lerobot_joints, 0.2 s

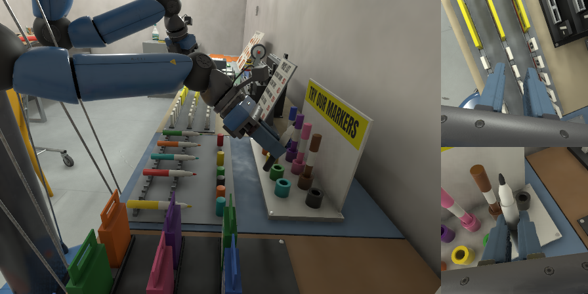R joints -28 4 86 -44 -56 -123, 583 -94 113, 76 -25 -60, -28 -96 5, 15. L joints 20 -18 130 -16 -92 -144, 347 380 173, 22 38 -90, 87 -50 0, 27. Torso joints 802. Base. Camera 453 -543 346, 2 88 -47, 100 0 5
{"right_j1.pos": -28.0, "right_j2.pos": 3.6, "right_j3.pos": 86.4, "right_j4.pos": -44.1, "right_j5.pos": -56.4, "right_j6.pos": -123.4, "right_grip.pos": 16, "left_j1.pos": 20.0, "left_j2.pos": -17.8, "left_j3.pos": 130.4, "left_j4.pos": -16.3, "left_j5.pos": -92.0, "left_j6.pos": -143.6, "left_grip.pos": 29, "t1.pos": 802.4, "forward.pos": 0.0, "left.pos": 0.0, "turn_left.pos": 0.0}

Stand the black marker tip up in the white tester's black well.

{"right_j1.pos": -25.1, "right_j2.pos": 6.0, "right_j3.pos": 77.7, "right_j4.pos": -58.0, "right_j5.pos": -46.7, "right_j6.pos": -110.0, "right_grip.pos": 0, "left_j1.pos": 20.0, "left_j2.pos": -17.8, "left_j3.pos": 130.4, "left_j4.pos": -16.4, "left_j5.pos": -92.0, "left_j6.pos": -143.6, "left_grip.pos": 29, "t1.pos": 802.4, "forward.pos": -0.1, "left.pos": 0.0, "turn_left.pos": 0.0}
